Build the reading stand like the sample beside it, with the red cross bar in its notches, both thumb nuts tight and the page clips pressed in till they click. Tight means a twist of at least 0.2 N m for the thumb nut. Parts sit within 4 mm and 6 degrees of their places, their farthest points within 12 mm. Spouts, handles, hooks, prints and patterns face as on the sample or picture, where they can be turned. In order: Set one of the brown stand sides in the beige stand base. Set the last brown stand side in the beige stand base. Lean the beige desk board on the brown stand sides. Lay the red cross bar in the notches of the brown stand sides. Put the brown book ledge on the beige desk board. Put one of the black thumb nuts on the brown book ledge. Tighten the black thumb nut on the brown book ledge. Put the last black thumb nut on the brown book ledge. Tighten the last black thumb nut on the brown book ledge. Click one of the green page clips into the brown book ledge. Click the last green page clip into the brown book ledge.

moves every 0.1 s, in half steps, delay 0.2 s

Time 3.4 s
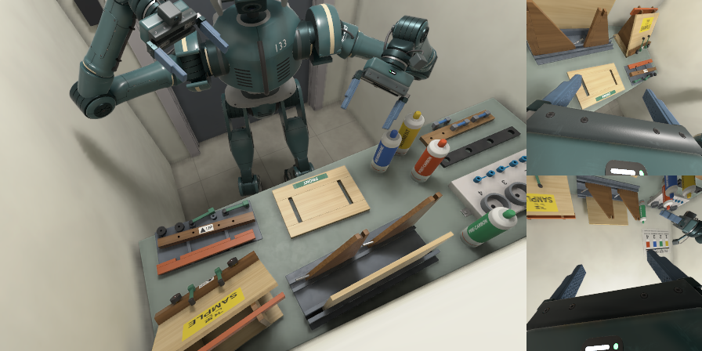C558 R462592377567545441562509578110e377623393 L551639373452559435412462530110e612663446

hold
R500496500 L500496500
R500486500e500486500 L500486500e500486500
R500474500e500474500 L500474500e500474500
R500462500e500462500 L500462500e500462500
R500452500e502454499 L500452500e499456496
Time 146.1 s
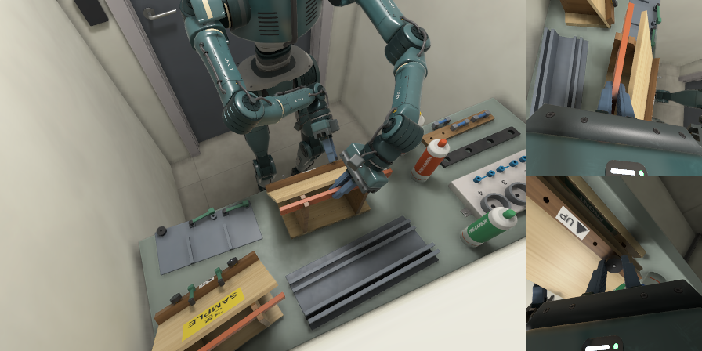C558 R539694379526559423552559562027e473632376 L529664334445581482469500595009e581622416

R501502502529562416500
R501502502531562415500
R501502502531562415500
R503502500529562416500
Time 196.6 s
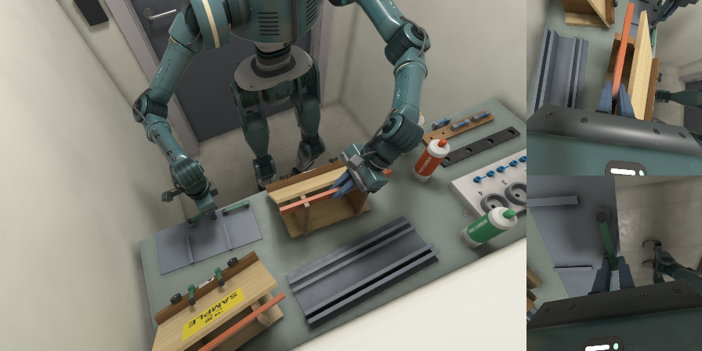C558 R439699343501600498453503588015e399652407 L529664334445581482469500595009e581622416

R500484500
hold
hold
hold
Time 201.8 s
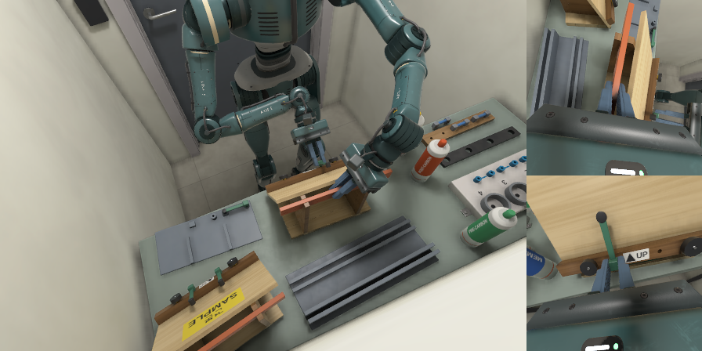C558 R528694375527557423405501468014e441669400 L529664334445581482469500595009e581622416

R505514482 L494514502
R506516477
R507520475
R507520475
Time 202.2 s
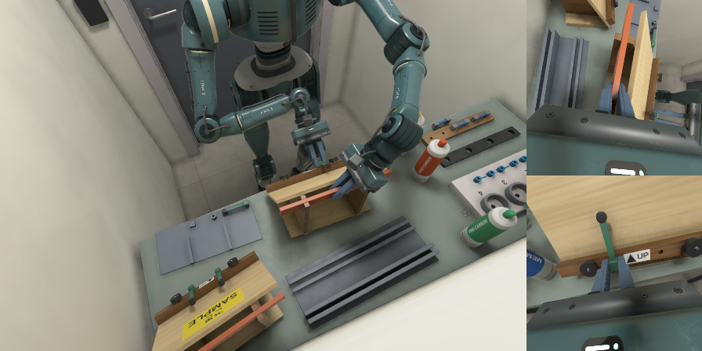C558 R528694374527557422405502468014e440669400 L529664334445581481469501595009e581622416

hold
R502512486 L497508502
R501506494 L498502501
R500504497
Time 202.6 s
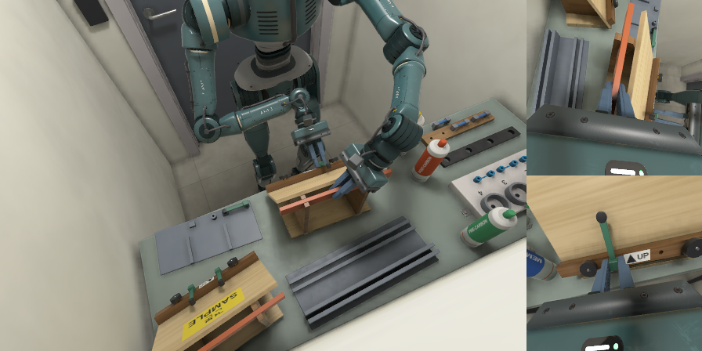C558 R528694374527557422405502468014e441669401 L529664334445581481469500595009e581622416

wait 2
R500502500
R497500502e502496496
R498498504
hold
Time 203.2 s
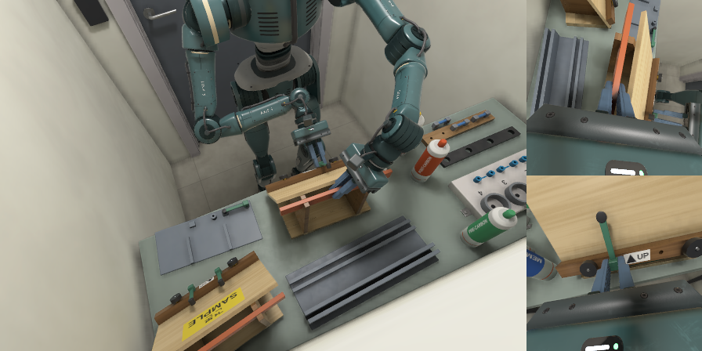C558 R528694374527557423405501468014e440669400 L529664334445581482469500595009e582622416

hold
R500498503500502500510
hold
hold
hold
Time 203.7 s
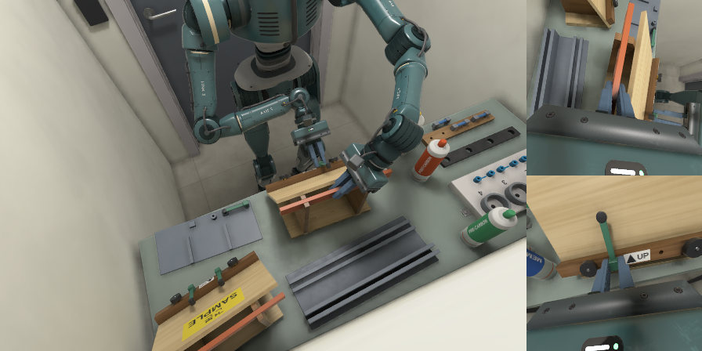C558 R528694375527557422405501468022e441668400 L529664334445581482468500595009e582622416

R496498505
R493490515
R490482524
R487478526
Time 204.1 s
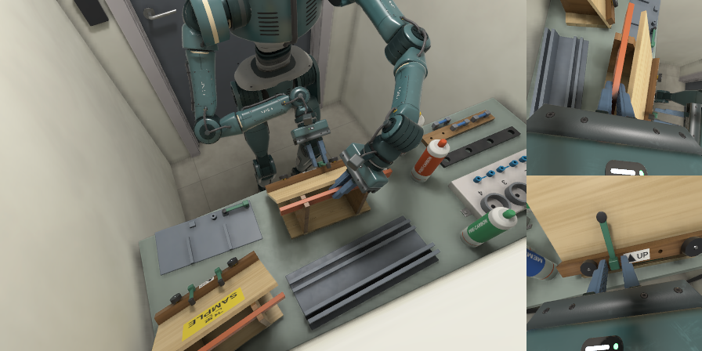C558 R528693375527557422405501469024e441669400 L529664334445581482468500595009e582622416

R478478520502496506503
R465478510503492515500
R457478498506486523500e472476473
R454482491510482528500
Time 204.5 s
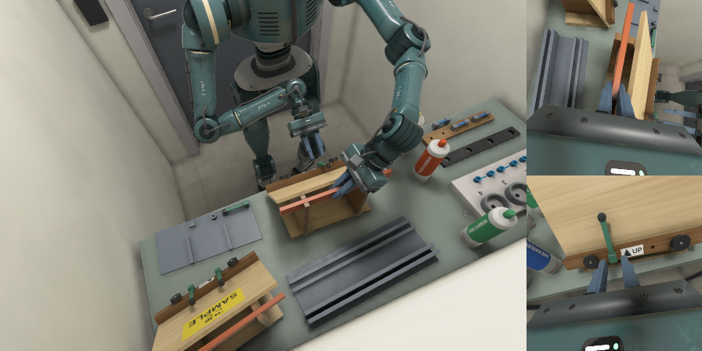C558 R524689380526559423406499467028e438668400 L529664334445581482468500595009e582622416

R455484485512480531500
R455486485512480531500
R454486483512478531500
R455488481511476529500
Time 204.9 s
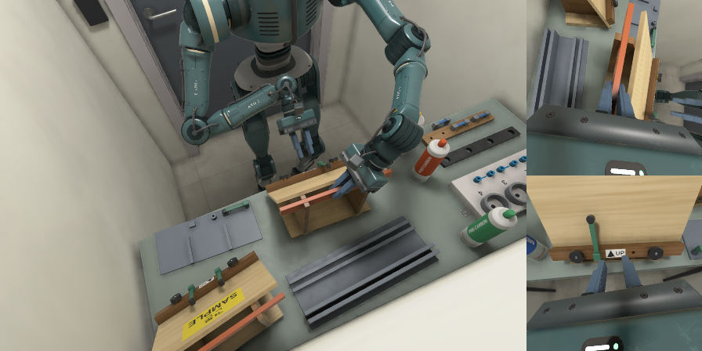C558 R515685378524568431413484454027e431662394 L529664334445581482468500595009e582622416

R456490479512476528500
R458492478514476527500e458452475
R457492477513474525500e458450478
R458494475513474525500e455450481
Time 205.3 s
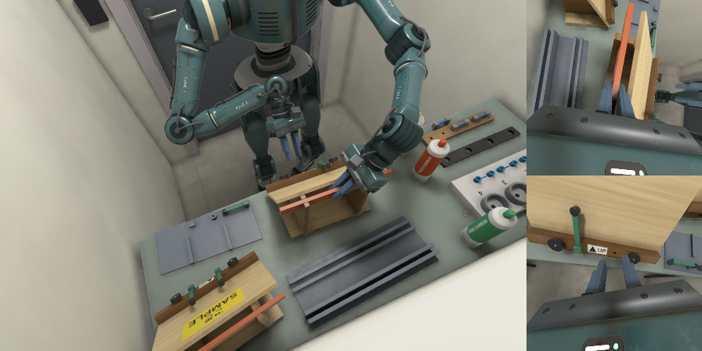C558 R505682375520578441427472438027e422653389 L529664334445581482468500595009e582622416

R458498475514474524500e458454488
R459500473514472524500
R457502474515472521500
R459504473517472520500
